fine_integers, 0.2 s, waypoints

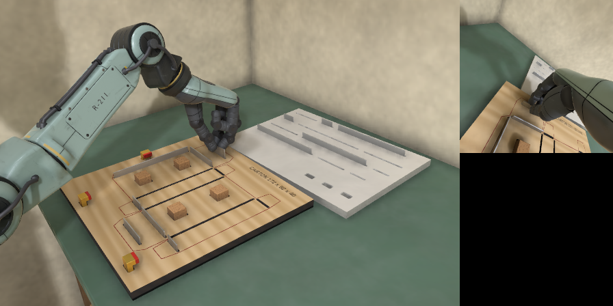R 635 47 41, 4 -5 -100, 97 -25 5, 0, tips 19 48 149, 31 63 150, 8 66 149, -13 51 68. Base. Camera 110 -535 447, 61 63 -48, 70 -72 -5
63493,4737,4097,24387,18792,103,0,1925,4850,14856,3146,6324,15025,842,6553,14924,-1332,5142,6753,0,0,0

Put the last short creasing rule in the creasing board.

63496,4716,3992,24432,18816,198,32,2163,6095,14406,2985,5718,14772,722,5947,14613,-1328,5083,6778,-1,0,4
